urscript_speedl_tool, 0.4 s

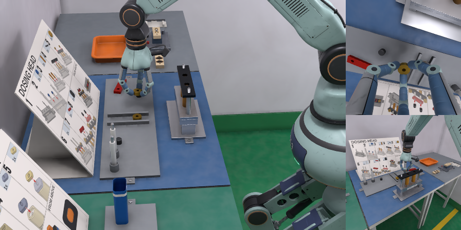R -102 746 1225, -1 100 0, -16 0 -99, 22, tips 0 -17 147, 17 10 146, -18 10 146. Camera 811, 0 56 83, 100 -1 0

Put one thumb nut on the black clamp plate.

speedl(in_tool([0.123, -0.030, -0.145, 0.00, 0.01, -1.16]), a=5)
rq_move(242)
set_thumb([0.000, 0.007, -0.003])
set_index([-0.010, -0.004, -0.005])
set_middle([0.009, -0.005, -0.005])
